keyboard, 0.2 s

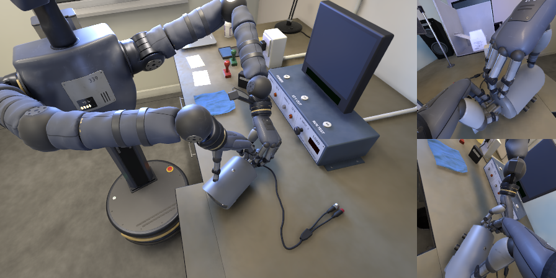R 28 497 350, 7 98 -21, 69 11 72, 96, tips 15 -12 123, 21 106 124, 4 106 125, -13 107 122, -28 104 102. L 101 549 396, -32 89 -34, -46 17 87, 21, tips 21 -21 126, 22 -59 128, 4 -54 128, -12 -46 121, -27 -49 110. Camera 607, -5 74 67, 100 6 0

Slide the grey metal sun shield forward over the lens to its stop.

R> a5 f3 s5 L> x15
